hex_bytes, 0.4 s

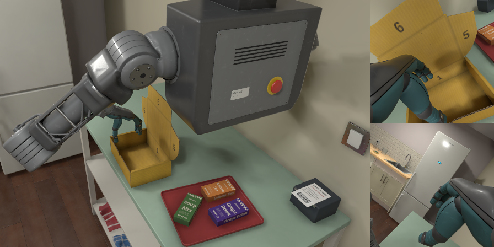R -155 444 1082, -37 88 30, -61 -47 64, 66, tips 16 6 124, 21 87 125, 4 87 125, -13 87 122. L -187 709 1022, 9 100 -2, -83 6 -55, 80, tips 15 1 125, 21 -94 125, 4 -94 125, -12 -95 122. Base. Camera 865, 2 53 85, 100 -5 0

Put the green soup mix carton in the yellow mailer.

8008008008008008004F9800800800800800800800800800800800800CA97BD96D85983296C2AD800800800800800800800800800800800800800800800
